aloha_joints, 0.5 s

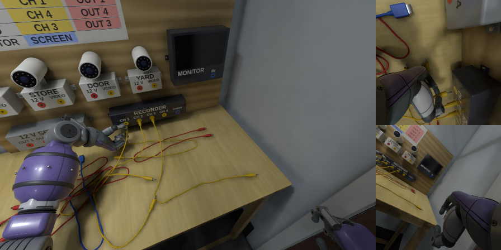R joints -31 6 34 142 80 -26 -51, 286 -300 81, 57 5 -82, 82 7 57, 18, tips 17 24 106, 17 70 108, 6 43 75, -10 40 66. L joints 51 22 4 81 56 -75 128, 631 237 67, 70 -71 -9, 5 -8 100, 1, tips 17 -33 107, 19 -54 108, 7 -45 63, -10 -43 56. Torso joints 408. Base. Head 0 43. Camera 177 0 514, 74 0 -68, 0 -100 0
[0.887, 0.380, 0.071, 1.420, 0.974, -1.314, 2.226, 0.01, 0.017, -0.033, 0.107, 0.019, -0.054, 0.108, 0.007, -0.045, 0.063, -0.010, -0.043, 0.056, -0.540, 0.109, 0.598, 2.473, 1.398, -0.460, -0.898, 0.18, 0.017, 0.024, 0.106, 0.017, 0.070, 0.108, 0.006, 0.043, 0.075, -0.010, 0.040, 0.066, 0.408, 0.000, 0.000, 0.000, -0.001, 0.742]

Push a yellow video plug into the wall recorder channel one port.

[0.939, 0.379, 0.064, 1.343, 0.970, -1.301, 2.204, 0.00, 0.017, -0.036, 0.104, 0.021, -0.046, 0.103, 0.007, -0.045, 0.063, -0.010, -0.042, 0.056, -0.538, 0.109, 0.598, 2.473, 1.394, -0.461, -0.894, 0.18, 0.017, 0.023, 0.106, 0.016, 0.070, 0.108, 0.006, 0.044, 0.075, -0.010, 0.039, 0.066, 0.408, 0.000, 0.000, 0.000, -0.001, 0.742]
